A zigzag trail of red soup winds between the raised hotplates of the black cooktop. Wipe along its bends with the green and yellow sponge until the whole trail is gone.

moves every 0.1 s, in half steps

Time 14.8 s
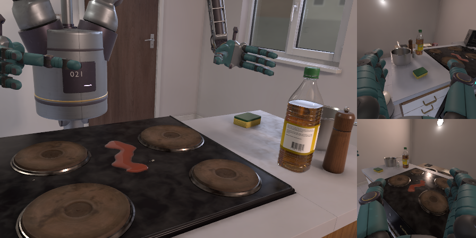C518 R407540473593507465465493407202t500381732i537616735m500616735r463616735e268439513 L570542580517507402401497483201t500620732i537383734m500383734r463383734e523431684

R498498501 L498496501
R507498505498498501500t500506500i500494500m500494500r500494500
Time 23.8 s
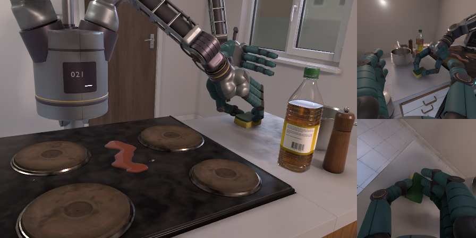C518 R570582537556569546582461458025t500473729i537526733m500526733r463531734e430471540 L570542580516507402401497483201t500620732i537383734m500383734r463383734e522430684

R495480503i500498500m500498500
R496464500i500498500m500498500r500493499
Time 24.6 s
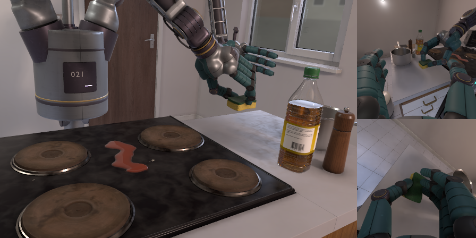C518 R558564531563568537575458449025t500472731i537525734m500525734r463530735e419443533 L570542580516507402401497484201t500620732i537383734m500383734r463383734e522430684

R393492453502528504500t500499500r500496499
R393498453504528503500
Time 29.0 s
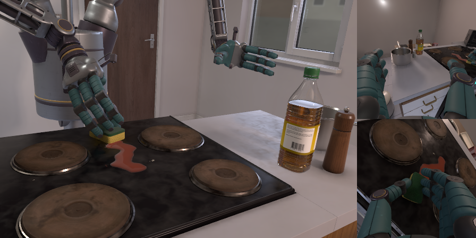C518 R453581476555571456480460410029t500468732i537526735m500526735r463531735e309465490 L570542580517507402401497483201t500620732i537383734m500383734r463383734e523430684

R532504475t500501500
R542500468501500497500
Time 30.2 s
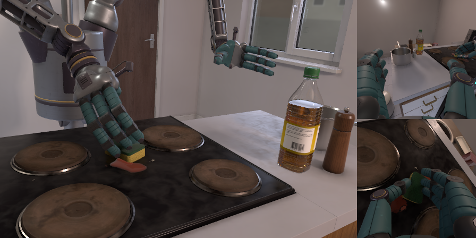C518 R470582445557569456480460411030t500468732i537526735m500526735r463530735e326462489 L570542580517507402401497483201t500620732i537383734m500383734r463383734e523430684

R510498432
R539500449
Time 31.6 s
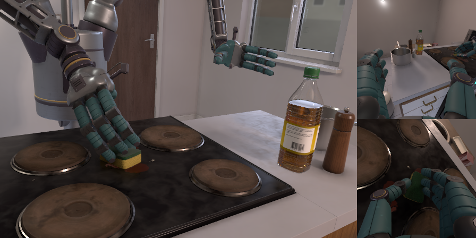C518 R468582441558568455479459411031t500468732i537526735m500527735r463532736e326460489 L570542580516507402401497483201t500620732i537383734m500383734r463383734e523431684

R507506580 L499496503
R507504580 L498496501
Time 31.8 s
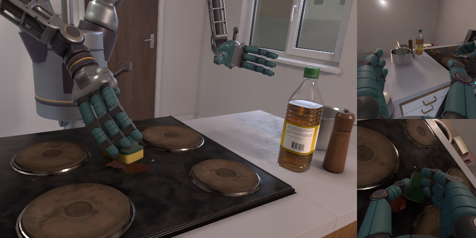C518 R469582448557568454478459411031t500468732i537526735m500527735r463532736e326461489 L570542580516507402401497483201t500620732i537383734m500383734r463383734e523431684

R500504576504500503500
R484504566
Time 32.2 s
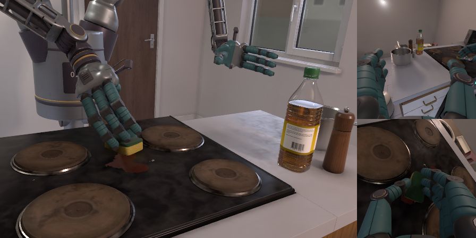C518 R466582460556569454479459411031t500468732i537526735m500527735r463533736e325460489 L570542580516507402401497483201t500620732i537383734m500383734r463383734e523431684

R421504531505498502500 L496494500
R436504533
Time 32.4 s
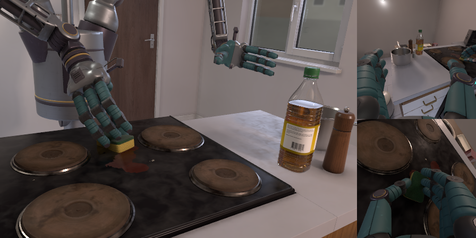C518 R458582462556569455479459411031t500468732i537526735m500527735r463532736e319459489 L570542580516507402401497483201t500620732i537383734m500383734r463383734e523431684

R463504537
R486506534
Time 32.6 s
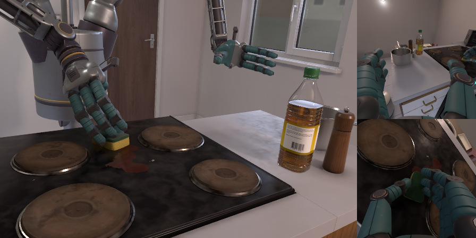C518 R456582466557570456480460411031t500468732i537526735m500527735r463533736e317458490 L570542580517507402401497483201t500620732i537383734m500383734r463383734e523431684

R492504524 L498498501
R494504514
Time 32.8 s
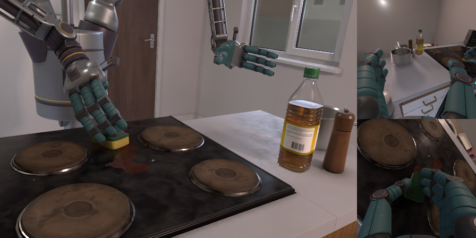C518 R456582468556570456480460411030t500469732i537526735m500527735r463533736e316458490 L570542580516507402401497483201t500620732i537383734m500383734r463383734e523431684

hold
hold
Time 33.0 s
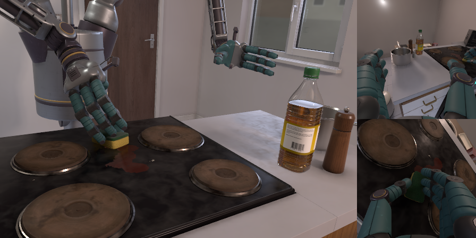C518 R456582468556570456480460411030t500469732i537526735m500527735r463533736e316458490 L570542580516507402401497483201t500620732i537383734m500383734r463383734e523431684

L497496499
L497496499
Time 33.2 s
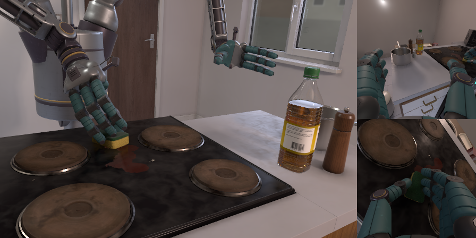C518 R456582468556570456480460411030t500469732i537526735m500527735r463533736e317458490 L570542580516507402401497483201t500620732i537383734m500383734r463383734e523430684

R496494504
R496476504
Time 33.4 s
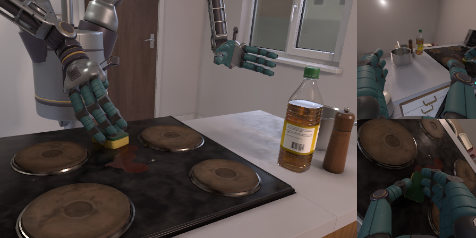C518 R456581468556570456480460411030t500468732i537526735m500527735r463533736e317457490 L570542580516507402401497483201t500620732i537383734m500383734r463383734e523431684

R499450507502498499500e497462508
R507424510499496498500
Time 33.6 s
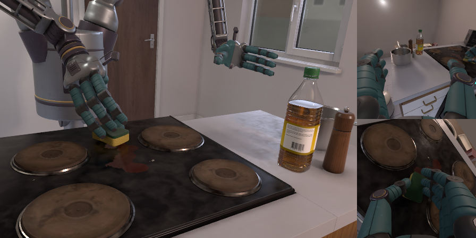C518 R456576469557570457480461410031t500468732i537526735m500526735r463531736e316454491 L570542580516507402401497483201t500620732i537383734m500383734r463383734e523431684

R527418518499490498500
R557434536499480498500
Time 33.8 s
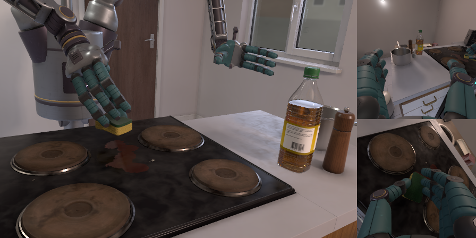C518 R460568471559569459484460410031t500467732i537526735m500526735r463531736e316447492 L570542580516507402401497483201t500620732i537383734m500383734r463383734e523431684

R581460549502474499500e554468504
R591482555500470500500
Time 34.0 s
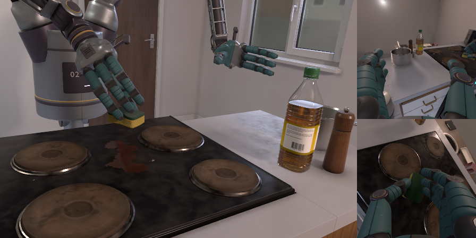C518 R469565476563570465492461408031t500467732i537526735m500526735r463531736e321442493 L570542580517507402401497483201t500620732i537383734m500383734r463383734e523431684

R592492557500468500500
R591496559499466498500 L496494502
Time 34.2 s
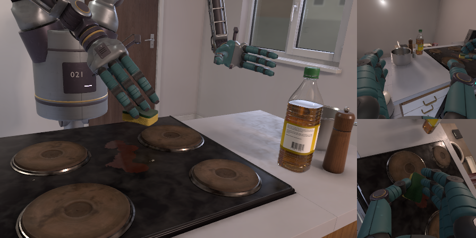C518 R479565482566570472503460408031t500467732i537526735m500526735r463531736e328441493 L570542580517507402401497483201t500620732i537383734m500383734r463383734e523431684

R592494557501466497500e575496502
R590496558501466497500e581494506
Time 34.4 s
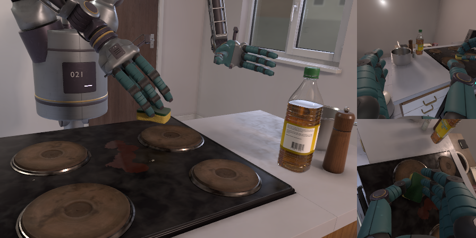C518 R488565488569569480513460409031t500467732i537526735m500526735r463531736e336440493 L570542580517507402401497483201t500620732i537383734m500383734r463383734e522430684

R592494557502466499500e592484514
R592496557500466500500
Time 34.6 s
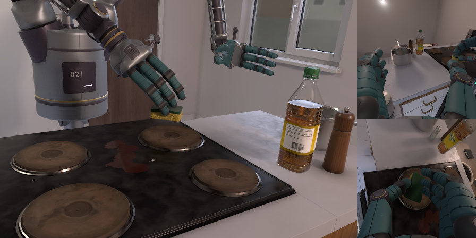C518 R498565494571569489524461411031t500467732i537526735m500526735r463531736e344439495 L570542580517507402402497483201t500620732i537383734m500383734r463383734e522430684

R593494556500466500500
R593494556499466498500
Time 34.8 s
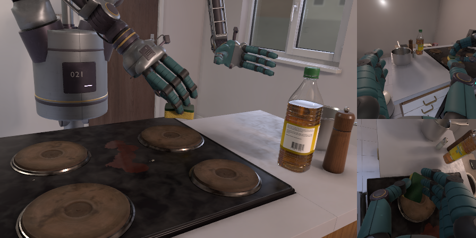C518 R508565500572569498535461415031t500467732i537526735m500526735r463531736e355436497 L570542580517507402402497483201t500620732i537383734m500383734r463383734e522430684

R593494556499466498500
R592496557500466500500 L496496500
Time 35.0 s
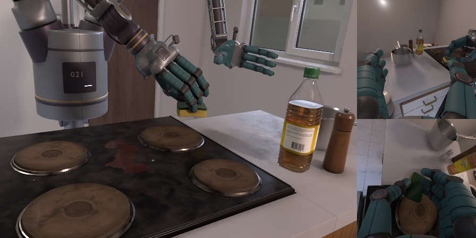C518 R517565506572569507545461420031t500467732i537526735m500526735r463531736e366433502 L570542580517507402402497483201t500620732i537383734m500383734r463383734e522430684

R593494556500468500500
R595494555498468501500
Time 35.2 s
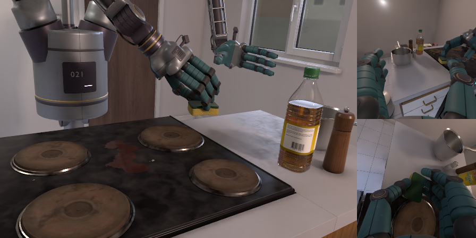C518 R527565512571569516554462425031t500467732i537526735m500526735r463531735e379431508 L570542580517507402402497483201t500620732i537383734m500383734r463383734e522430684

R593494556497468499500
R594494558497468499500
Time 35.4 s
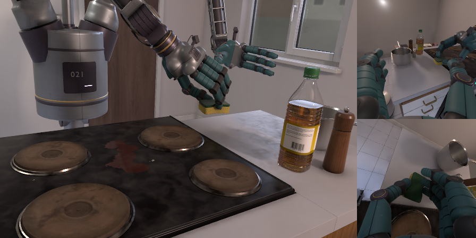C518 R537565518568569525563461433031t500467732i537526735m500526735r463531735e391431514 L570542580517507402402497483201t500620732i537383734m500383734r463383734e522430684

R595496555497470499500
R598496556497470499500
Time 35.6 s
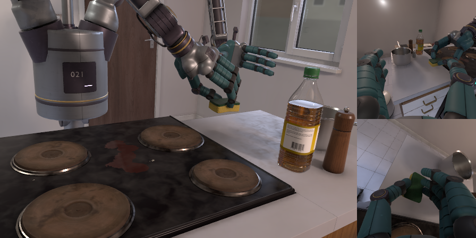C518 R546564524565569532571462440031t500467732i537526735m500526735r463531735e402435520 L570542580517507402402497483201t500620732i537383734m500383734r463383734e522430684

R596498557498472496500
R593500556498474496500e593588556
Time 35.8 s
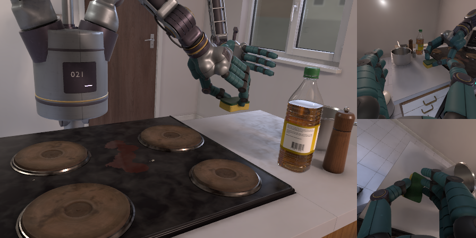C518 R556565530561569540577462449031t500467732i537526735m500526735r463531735e412442526 L570542580517507402402497483201t500620732i537383734m500383734r463383734e522430684

R583516550498476496500e588604559
R571540543498480496500
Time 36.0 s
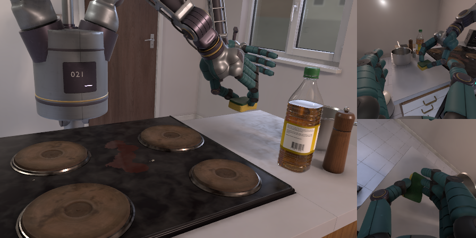C518 R564566535556570545582462457031t500467732i537526735m500526735r463531735e421451532 L570542580517507402402497483201t500620732i537383734m500383734r463383734e522430684

R548566529497488495500
R525574514
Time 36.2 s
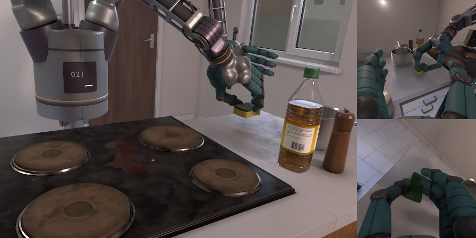C518 R569574538554570547584462461031t500467732i537526735m500526735r463531735e427464537 L570542580517507402402497483201t500620732i537383734m500383734r463383734e522430684

R506562504
R496544497500504496500
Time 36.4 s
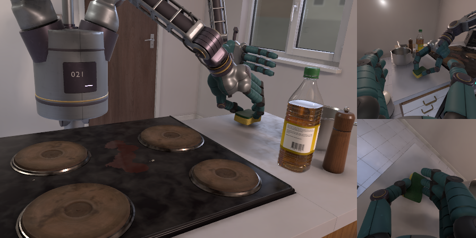C518 R570580538555569547583461461031t500467732i537526735m500526735r463531735e429471538 L570542580517507402401497483201t500620732i537383734m500383734r463383734e522430684

R494528496
hold
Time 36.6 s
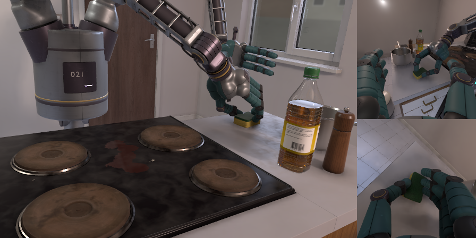C518 R569583538555569547583461460031t500467732i537526735m500526735r463531735e429474538 L570542580517507402401497483201t500620732i537383734m500383734r463383734e522430684

hold
hold
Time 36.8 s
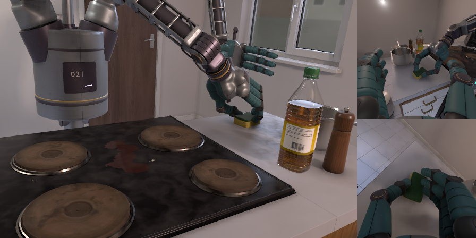C518 R569583538556569547583460460031t500467732i537526735m500526735r463531735e428473537 L570542580517507402401497483201t500620732i537383734m500383734r463383734e522430684

R496498500
Ri500501500
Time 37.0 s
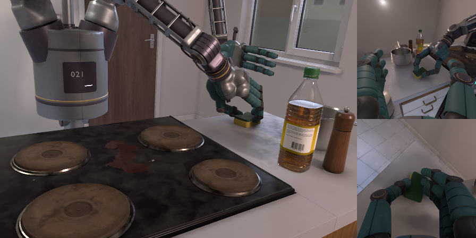C518 R569583538556569547583460460031t500467732i537526735m500526735r463531735e428473537 L570542580516507402401497483201t500620732i537383734m500383734r463383734e522430684

R496496502503504501500t500495500i500508501m500508501r500503500
R498496501504508504500t500480500i500523501m500523501r500519500
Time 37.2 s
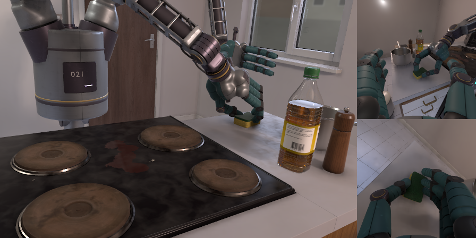C518 R570583538556568547582461458037t500465733i537530735m500530735r463534736e428473537 L570542580516507402401497483201t500620732i537383734m500383734r463383734e522430684

R498494501507510505500t500470499i500529500m500529500r500529499
R500492500507510505500t500471499i500528499m500523499r500525499
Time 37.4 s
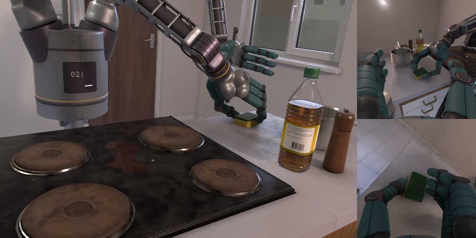C518 R570583537556569546581464454074t500447732i537550736m500550736r463552735e428473537 L570542580516507402401497483201t500620732i537383734m500383734r463383734e522430684

R497492499507508505500t500482499m500517499r500516499
R496492500505506506500t500489499m500510499
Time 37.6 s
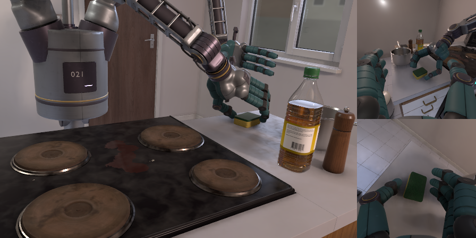C518 R570582537556569546581467451094t500436732i537561735m500559735r463561735e428473537 L570542580516507402401497483201t500620732i537383734m500383734r463383734e522430684

R496492502504504504500t500494500
R498486501504504503500t500497500
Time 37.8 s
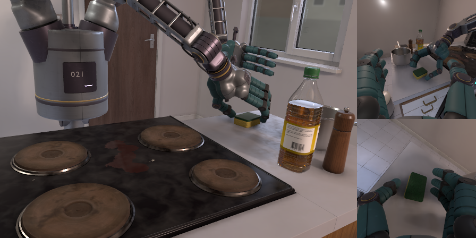C518 R570582537556569547581469449101t500433732i537562735m500562735r463563735e429473538 L570542580517507402401497483201t500620732i537383734m500383734r463383734e522430684

R497474499503504501500t500501500
R495456498
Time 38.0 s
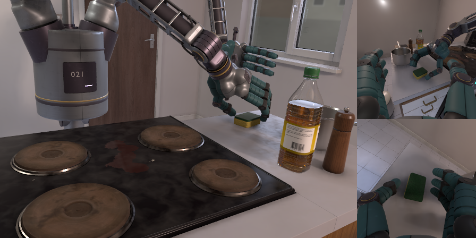C518 R570580537556568547580470448101t500433732i537562735m500563734r463563735e429472538 L570542580516507402401497483201t500620732i537383734m500383734r463383734e522430684

R491430496
R484408490503500501500
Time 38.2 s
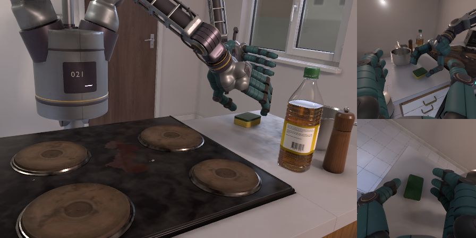C518 R570573537557568546579470447101t500434732i537562735m500563734r463563735e427466537 L570542580516507402401497483201t500620732i537383734m500383734r463383734e522430684

R471400479504500500500
R459406467504498498500
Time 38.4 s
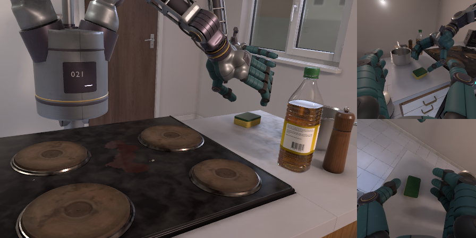C518 R567563534557568546579470446101t500434732i537562735m500563734r463563735e425458535 L570542580516507402401497483201t500620732i537383734m500383734r463383734e522430684

R453422461505498497500
R458434465505498497500
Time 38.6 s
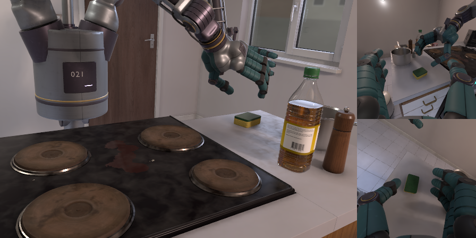C518 R563556530558566547579470446101t500434732i537562735m500563734r463563735e420451531 L570542580516507402401497483201t500620732i537383734m500383734r463383734e523430684

R467452474505498497500
R476466483
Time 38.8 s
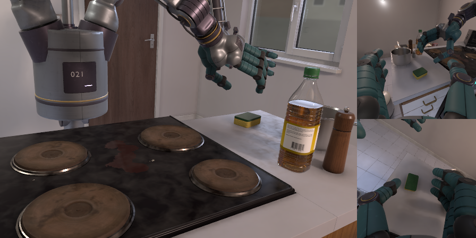C518 R560552528559565548578469446101t500434732i537562735m500563734r463563735e416447529 L570542580516507402401497483201t500620732i537383734m500383734r463383734e522430684

R485480492
R492490497
